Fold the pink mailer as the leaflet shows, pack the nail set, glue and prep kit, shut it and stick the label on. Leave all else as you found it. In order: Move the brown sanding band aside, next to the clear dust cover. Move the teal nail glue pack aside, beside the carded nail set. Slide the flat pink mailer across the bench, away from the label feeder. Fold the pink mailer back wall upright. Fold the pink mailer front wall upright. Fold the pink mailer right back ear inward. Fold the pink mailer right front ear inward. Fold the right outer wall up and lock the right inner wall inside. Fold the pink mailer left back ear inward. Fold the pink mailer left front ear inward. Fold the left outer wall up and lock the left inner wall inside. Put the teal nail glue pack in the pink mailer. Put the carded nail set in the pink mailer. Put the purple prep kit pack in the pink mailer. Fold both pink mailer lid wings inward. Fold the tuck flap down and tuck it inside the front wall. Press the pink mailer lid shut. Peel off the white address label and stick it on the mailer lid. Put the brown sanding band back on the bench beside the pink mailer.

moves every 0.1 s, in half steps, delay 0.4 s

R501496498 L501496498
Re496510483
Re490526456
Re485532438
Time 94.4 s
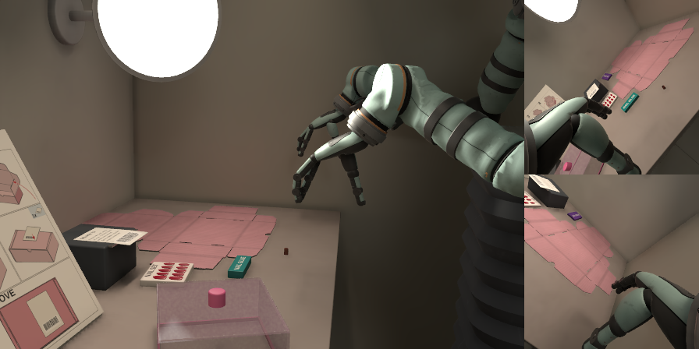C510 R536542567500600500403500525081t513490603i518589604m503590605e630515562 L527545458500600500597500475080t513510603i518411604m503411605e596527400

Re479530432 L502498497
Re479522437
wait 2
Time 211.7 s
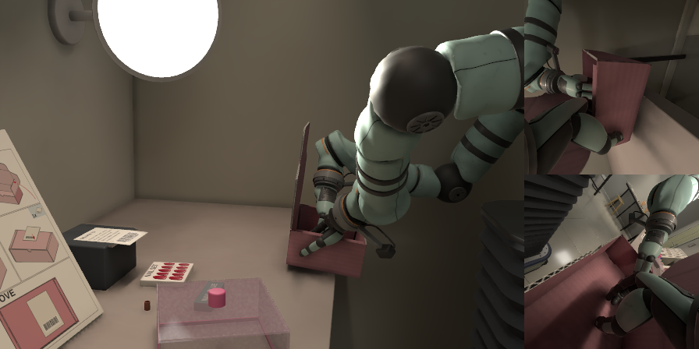C510 R530579505483598507484504401029t512518604i517558604m504560605e607552539 L519574477428569509487500401003t514466602i518451604m506450604e539500392

Ri502500502m499501501
L500492500
Ri502501502 L500500500
Ri502501501 L499508502
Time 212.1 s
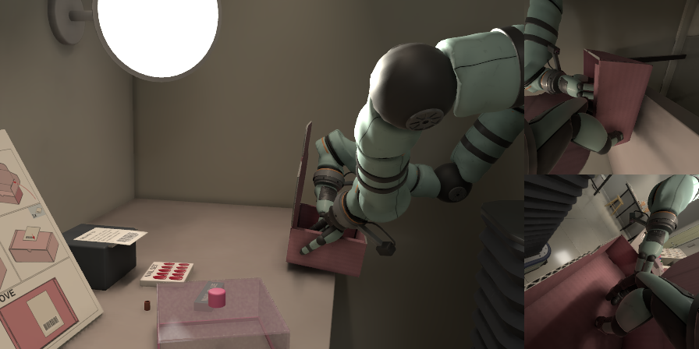C510 R530579505483598507484504401028t512518604i517558604m504560605e607552539 L519573477428569509487500401003t515466602i517450604m503450604e539499392

Ri502501501 L501512503e501510506
L502508501
Ri501501500
Ri501502500
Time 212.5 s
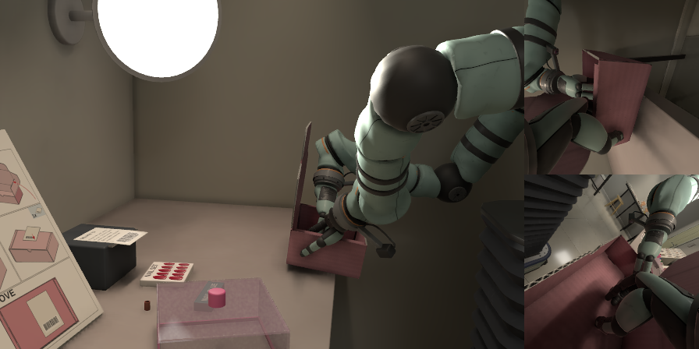C510 R530580506483598507484504401029t512518604i518559606m503561606e607552539 L519575477428568509487500401003t515466602i517451604m502450604e539501392

hold
Rm501500500
L502502501t504475486i500517491m502510495
L502508501502500501500t503482491i500513495m502507497
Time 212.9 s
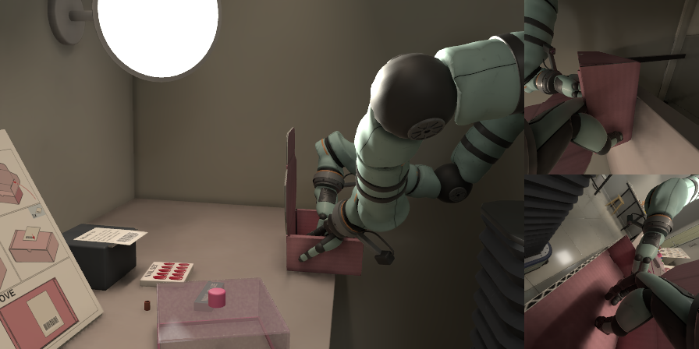C510 R530580506483598508484505401030t512518604i518560605m503561606e608553539 L519577477428568509488500401003t514466602i517451604m502450604e539502392

L502512501503500499500t503487495i501509497m501505498
Ri501502501 L502518501t503490496i502506498m501504498
L500522500t503492497i501505498m500503499
L500526500t502494498i500504499
L501528498t502495498i500503499m500502499
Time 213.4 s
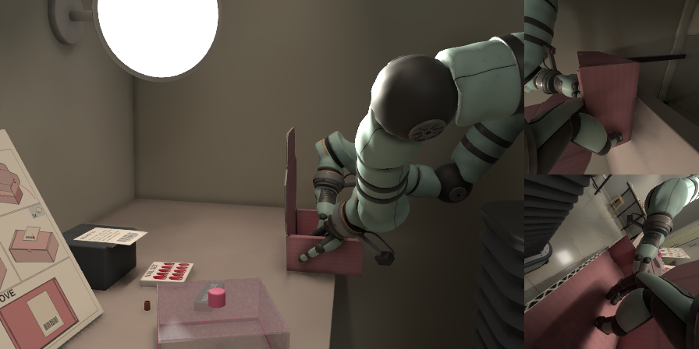C510 R531580506483598508484505401030t512518604i518560605m504561606e607553539 L519577477428568510488501401004t513467602i516451604m503450604e540503392

L499524497t502495499i500502500
Lt503495499m500501500
Lt503494499m500502500
hold
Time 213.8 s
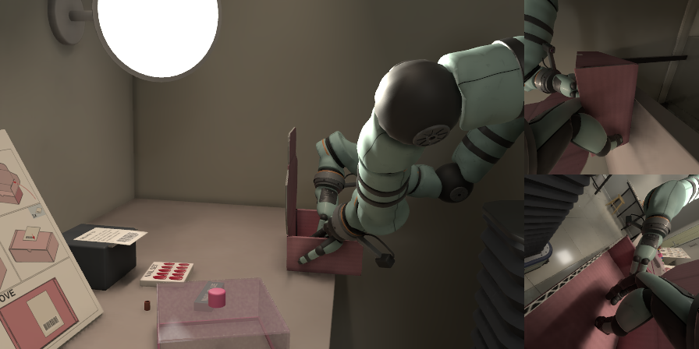C510 R531580506483598508484505401030t512518604i517560605m504561606e607553539 L519579478429570510488502401005t511469603i517452604m503451604e540504392

Li500503499
hold
hold
R503470514 L497512498t503489497i500505498m500504499
